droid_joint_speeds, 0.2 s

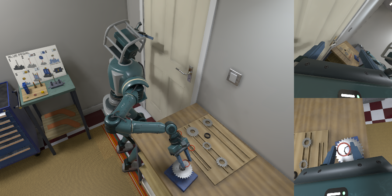R joints 83 130 -87 116 -122 63 62, 206 -695 140, 26 -59 -76, -92 -40 0, 44. L joints 22 50 56 129 -59 88 23, 285 310 409, 60 -80 -7, -71 -57 42, 110. Torso joints 321. Base. Camera -132 -1156 1063, 20 73 -66, 96 -27 -1

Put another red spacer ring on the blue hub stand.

[0.00, 0.18, -0.06, 0.05, 0.01, -0.11, -0.06, 0.63, 0.00, 0.00, 0.00, 0.00, 0.00, 0.00, 0.00, 0.00, 0.000, 0.000, 0.000, 0.00]
